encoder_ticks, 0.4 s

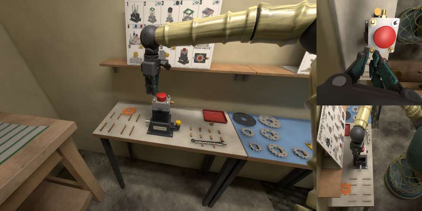R joints 131 22 68 98 -54 -82 1, 676 43 227, 0 1 -100, -91 42 0, 12. Torso joints 442. Camera 138 2 509, 82 2 -57, 2 -100 0
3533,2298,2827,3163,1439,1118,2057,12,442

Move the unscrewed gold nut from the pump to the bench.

3544,2299,2830,3151,1453,1104,2048,0,443
